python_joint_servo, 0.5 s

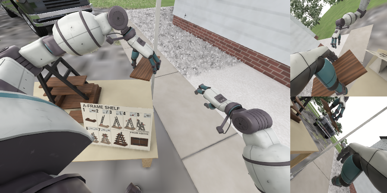R joints 42 36 -34 120 43 -43 -19, 675 -24 989, 56 25 -79, 35 80 50, 64, tips 21 16 153, 34 100 154, 9 100 154. L joints 66 74 -38 117 103 -71 -40, 580 325 1119, 11 4 -99, -27 96 0, 102, tips 21 2 154, 30 -121 155, 6 -121 154. Torso joints 509. Base. Head 34 50. Camera 159 41 1475, 54 36 -77, 55 -83 0
right.servo_j([0.738, 0.626, -0.595, 2.096, 0.758, -0.750, -0.335])
right.gripper.move(0.064)
right.move_thumb(0.021, 0.016, 0.153)
right.move_index(0.034, 0.100, 0.154)
right.move_middle(0.009, 0.100, 0.154)
left.servo_j([1.159, 1.287, -0.659, 2.035, 1.790, -1.247, -0.703])
left.gripper.move(0.102)
left.move_thumb(0.021, 0.002, 0.154)
left.move_index(0.030, -0.121, 0.155)
left.move_middle(0.006, -0.121, 0.154)
torso.move(0.509)
base.move(0.000, 0.000, 0.000)
head.move(0.585, 0.874)

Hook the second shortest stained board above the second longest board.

right.servo_j([0.741, 0.621, -0.598, 2.092, 0.753, -0.754, -0.334])
right.move_thumb(0.021, 0.015, 0.153)
right.move_middle(0.009, 0.099, 0.154)
left.servo_j([1.156, 1.288, -0.658, 2.029, 1.794, -1.244, -0.711])
left.gripper.move(0.087)
left.move_thumb(0.022, -0.026, 0.154)
left.move_index(0.030, -0.105, 0.157)
left.move_middle(0.006, -0.112, 0.154)
base.move(0.007, 0.002, 0.052)
